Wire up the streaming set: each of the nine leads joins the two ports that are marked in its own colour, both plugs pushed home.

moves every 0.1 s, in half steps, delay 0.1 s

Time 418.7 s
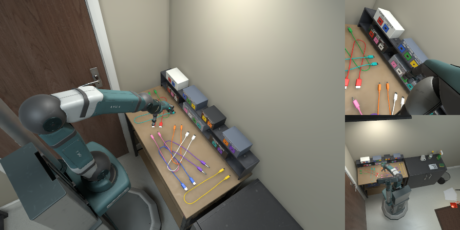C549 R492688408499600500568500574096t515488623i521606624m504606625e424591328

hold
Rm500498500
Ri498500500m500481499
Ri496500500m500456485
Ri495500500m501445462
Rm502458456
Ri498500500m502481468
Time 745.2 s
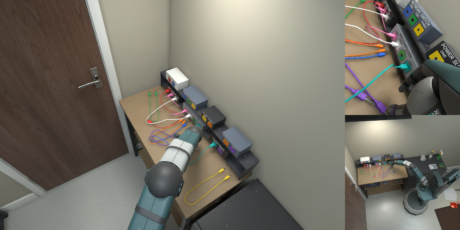C549 R536722397503600499534500594017t515524624i515569625m507544574e500623299

R500500500
hold
R500504500
R501524502
R503546500
R503556500500502500500
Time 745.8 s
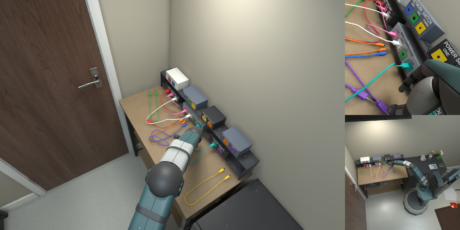C549 R536725397503600499534500594017t515524624i515569625m507544574e500626301

R503556500
R502546499
R500536500
R500524500
R500516500
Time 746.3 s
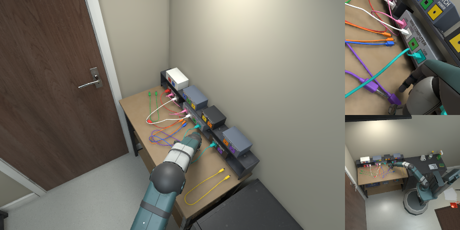C549 R537738397503600499535500594017t515524624i515569625m507544574e502632304

R500508500
hold
hold
Rt500504500i500497500
hold
Ri500497500
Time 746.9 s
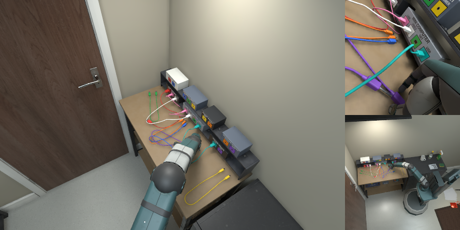C549 R537739397503600499535500594014t516527624i515567625m507544574e502633304

Rt500503500i500497500
Rt500503500i500497500
Ri500497500
Rt500503500i500497500
Rt499503500i500497500
Rt499503500i500497500
Rt499503500i500496500
Rt500503500
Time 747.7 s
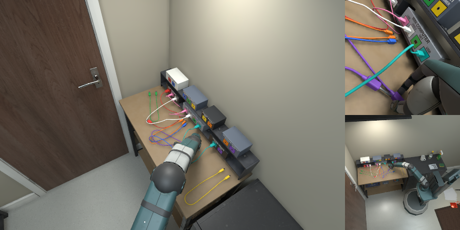C549 R537739397503600499535500594005t515533624i516561625m507544574e502633304

Rt500499500i500499500
Rt501504499i501496499
Rt501509497i501491497m500500497
Rt501513496i502489496
Rm500500497
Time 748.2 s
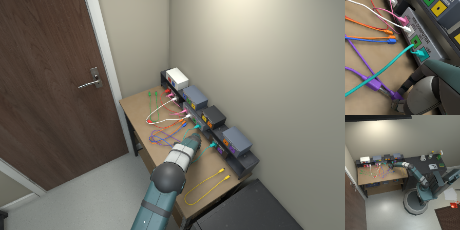C549 R537739397503600499535500594002t515535624i516559625m507544572e502633304

Ri502489496m500500497
Rm500500497
Rm500500497
Rm500500497
hold
R499500498500492493500t502509497i501492497m500500497
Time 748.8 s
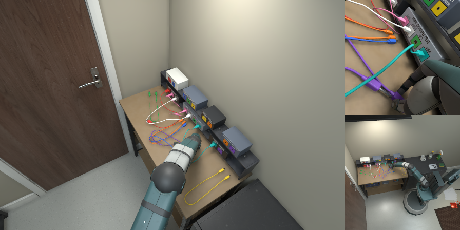C549 R537739397503600499535500594002t515535624i516559625m507544567e502633304

R494502495497476482500t502508498i501493498m500500497
R489502488494464475500t501506498i500494498
R487502480494462472500t501505499i501495499m500501498
R487504472496462471500i501495499m500501500
R485504466497462470500t500504499
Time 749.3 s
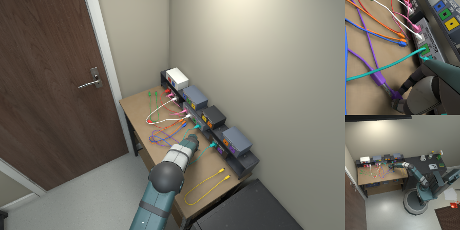C549 R536740393523597499509499600002t516535624i516560625m507545563e500629303

R484506462501464467500m500500502
R484506462502466466500t499503499i500495498
R485508464504468465500
R486508468507468465500i501495499m499499501
R489508478510472463500t501502500
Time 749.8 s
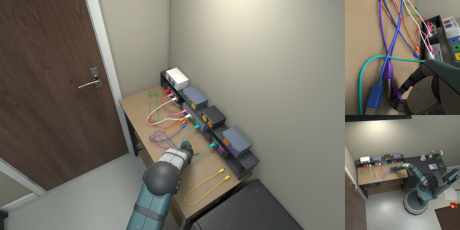C549 R532740384554583516473499596002t515535624i515561625m507544565e497623300

R492508493511474462500m500500501
R497508502511474462500m500500501
R498508507509476461500t500503499
R497506510505476459500
R498504511497476460500
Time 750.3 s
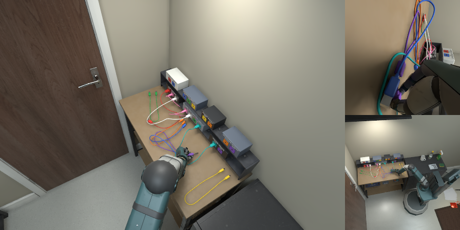C549 R532740384571560536453504588003t515534624i516559625m506544566e496627303

R498504511493476460500i500498499m500500501
R498502511492476459500
R499502508495482466500i500497499
R501502504498492484500
hold
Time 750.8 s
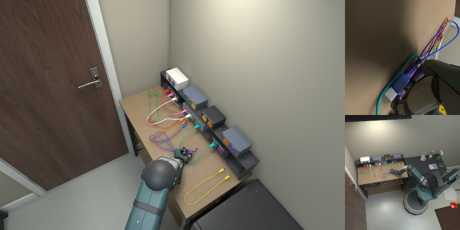C549 R532740388579536549441525577003t515534624i516560625m506544567e496630305

hold
Rt500504499i501496499
Rt500509497i501491497
Rt501516494i503484494
Rt502521492i504480492m500501498
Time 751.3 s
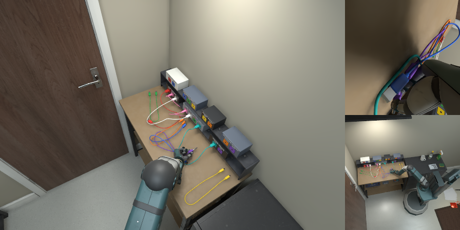C549 R531740388579536549441526577002t515535624i516559625m506544567e496630305

Rt502520493m500500497
R503504498m500500497
Rt503519493m500500498
Rt504519493m500501498
R502492496499500498500
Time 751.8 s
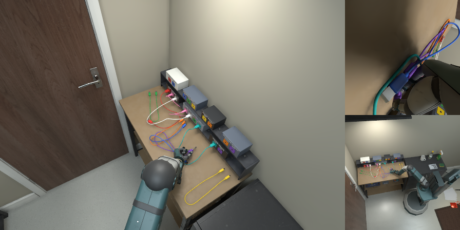C549 R531739388579536549441525577000t513536624i519558625m506544564e496630305

R501472494
R500450490499500498500t506519493
R498432487499500498500
R492420479496498498500
R487410470492498499500
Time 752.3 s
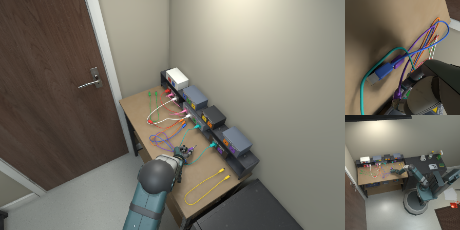C549 R530728386579536549441527576001t514536624i519558625m506545563e493617298

R489406456487498500500
R495412444484500499500
R520452443480502500500t506519493
R549504449476506501500
R570544470477508500500
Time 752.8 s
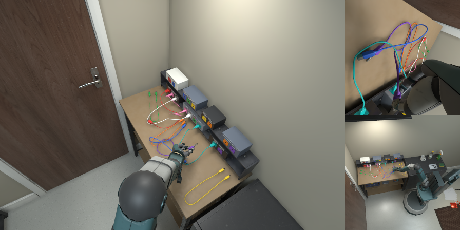C549 R531709372579542544441538571001t515536624i519558625m506545563e491602283

R577562493483510500500
R572562509488510501500
R565552517494508502500
R554540519497506500500t505520493
R546530518497506500500
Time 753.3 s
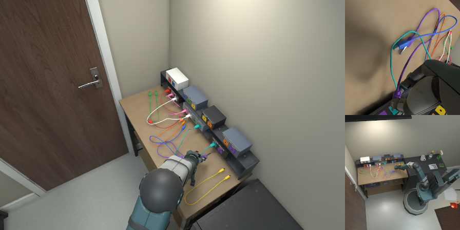C549 R550724372582547532446546570001t516535624i519558625m506545563e501613291

R539520519
R532514516500504500500
R518508511
hold
hold
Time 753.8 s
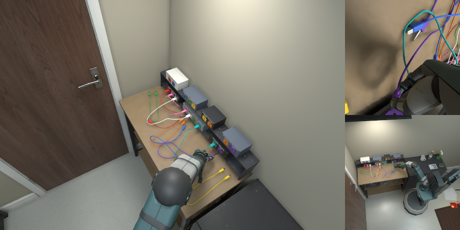C549 R558729376583548529448547571001t518535624i519558625m506545563e504618294

hold
R500500500
hold
R502498503502498496500
R504496505502496493500
R504498505503494490500
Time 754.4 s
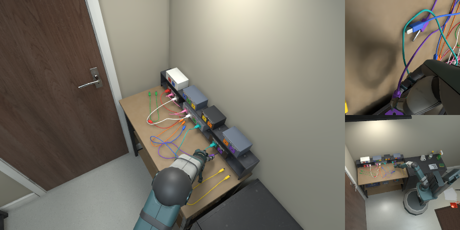C549 R558728377584546530448547571001t518535624i519558625m506545563e505619294

R504498505503494490500
R504498505503494490500t505520492
R506498505502496493500
R506500505
R506500505499500498500
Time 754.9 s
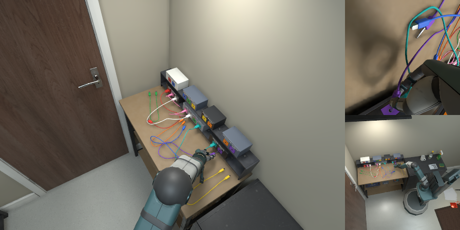C549 R560727378585539535449550570001t520535624i519558625m506545563e505620295

R508500504
R508500504
R508500504t501520492
R509498506499500498500
R510498507
